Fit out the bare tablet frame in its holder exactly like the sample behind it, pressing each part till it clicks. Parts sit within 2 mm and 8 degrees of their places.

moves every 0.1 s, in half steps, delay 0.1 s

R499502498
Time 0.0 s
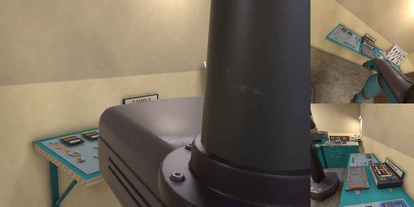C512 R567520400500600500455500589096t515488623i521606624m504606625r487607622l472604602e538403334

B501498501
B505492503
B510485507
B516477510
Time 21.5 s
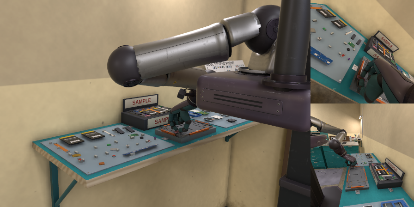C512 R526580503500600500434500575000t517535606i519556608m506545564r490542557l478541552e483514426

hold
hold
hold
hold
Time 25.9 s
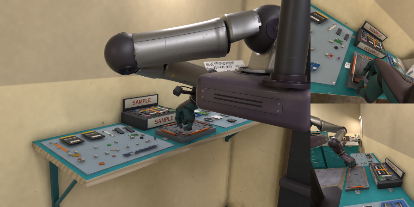C512 R529579504499600500467500594006t517532606i518562608m507543574r490540566l478539559e481499421

R501504496500578498500
R503504497500578498500e504400484
R503506497500578498500e507396506
R502506499502578499500
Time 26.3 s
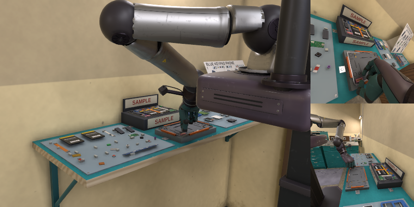C512 R529580503500600499513501599006t517532606i518562608m507543574r490540566l478539559e480481418

R502504500502574499500
R502504500502568500500
R500504500500554500500
R500504498500538500500
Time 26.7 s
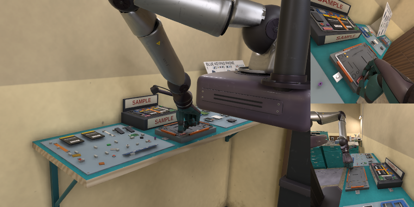C512 R529581503500600501553500585006t517532606i518562608m507543574r490540566l478539559e485462432

R500502498500522500500
R502502499500512500500
hold
hold
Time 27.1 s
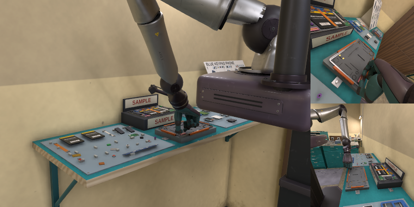C512 R529581502500600501564499577006t517532606i518562608m507543574r490540566l478539559e487457437

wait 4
R504500501
hold
hold
R502502499498500500500
R502504499
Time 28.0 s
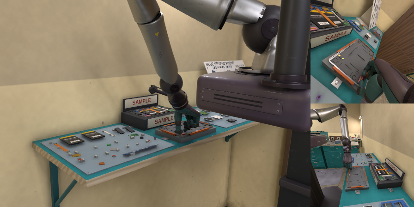C512 R529582502500600501564500577006t517532606i518562608m507543574r490540566l478539559e487457438

R502506500
R504508501
R504514501
R504520499
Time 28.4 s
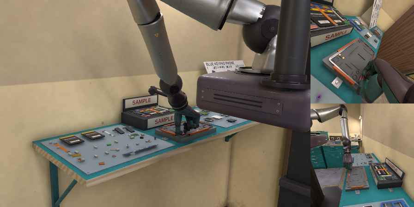C512 R529583503500600500564500577005t517532606i518561607m507543574r490540566l478539559e487458439

R502528499
R502534499
R502534499
R502530499t501505500i501496500m500500498r500500499l501500499
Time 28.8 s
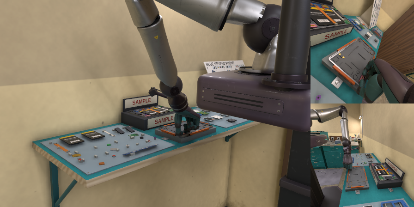C512 R529584502500600501564499576004t517533603i518562604m507543574r490540566l478539559e486460438

R502516499t502511498i502490498m500500497r500500497l501500497
R502502499t502518493i503483493m500500497
R500496498t503517493i503483493m500500497r500500497
R503488497t501510496i501490497m500500497r500500497l501501497
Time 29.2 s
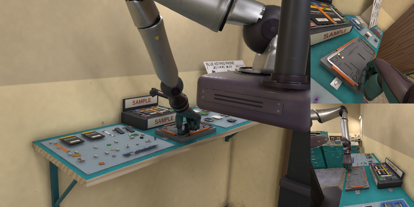C512 R530584503500600500564500576000t518542602i520554602m507543571r490540563l479539557e486460439

R505472497t501505498i501494499m500500497
R506458499t499490504i498508505m500500502r500500502l500500503
R504462501t499489504m500500505r500499503l500499505
R504478501i498508503
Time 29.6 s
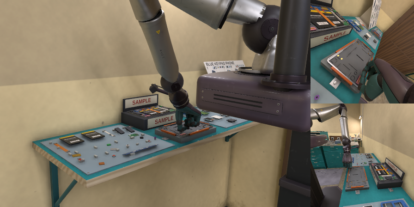C512 R530579502500600500564500577000t518536605i519558607m507543571r490540563l479539558e489454439

Rt499496501r500500502
Rt500499500
hold
Rr500501501
R494498499500496500500
R480498499500490500500
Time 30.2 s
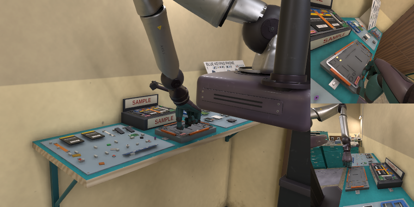C512 R530578502500600500564500577005t518532607i518562608m507543574r490540566l479539560e489452439

R451498496500478500500
R419502492500466502500
R398506489500456502500
R389510489500452502500
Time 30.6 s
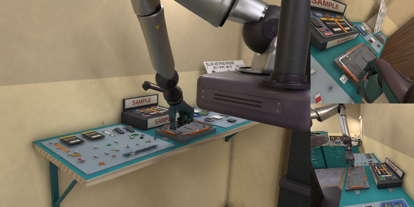C512 R518578502500600500550500587005t518532607i518562608m507543574r490540566l479539560e488453432

R403510491500456500500
R428510492500468500500
R456508495502480500500
hold
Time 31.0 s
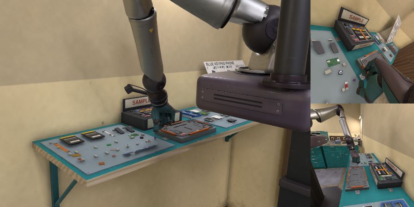C512 R504580500501600500531500595005t518532607i518562608m507543574r490540566l479539560e486456424

hold
R500500498500500502500
R502500499
hold
hold
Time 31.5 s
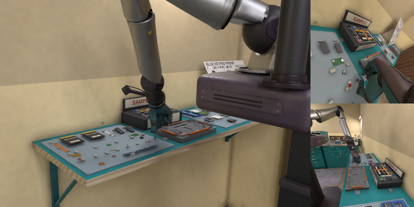C512 R503580500500600500529500596005t518532607i518562608m507543574r490540566l479539560e486457422

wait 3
R504510501
R506522501
R504530501500498500500
R504528501
